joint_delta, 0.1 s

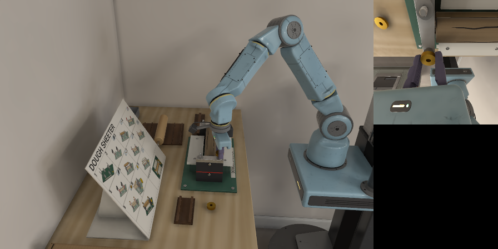R joints 6 30 39 108 -41 60 -164, 497 177 132, 0 -1 -100, 22 -97 1, 27. Torso joints 517. Base. Camera 521 1126 783, 8 -86 -50, -100 -9 -1

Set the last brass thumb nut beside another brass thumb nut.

R502501501499495506487492
